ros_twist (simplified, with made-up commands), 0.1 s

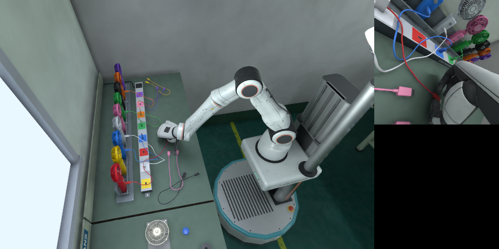R 575 -284 1, -20 -29 -94, 76 -65 4, 9, tips 23 45 154, 25 89 157, 9 62 105, -14 57 94, -31 55 84. Base. Camera 663 539 1137, -15 -62 -77, -97 25 -1

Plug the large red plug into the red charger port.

twist: {linear: {x: 0.000, y: 0.000, z: 0.000}, angular: {x: 0.00, y: 0.00, z: 0.00}}
gripper: {position: 0.004}
thumb: {thumb_x: 0.000, thumb_y: 0.020, thumb_z: 0.000}
index: {index_x: 0.010, index_y: -0.020, index_z: 0.000}
middle: {middle_x: 0.000, middle_y: 0.000, middle_z: 0.000}
ring: {ring_x: 0.000, ring_y: 0.000, ring_z: 0.000}
little: {little_x: 0.000, little_y: 0.000, little_z: 0.000}
cmd_vel: {linear: {x: 0.000, y: 0.000}, angular: {z: 0.00}}
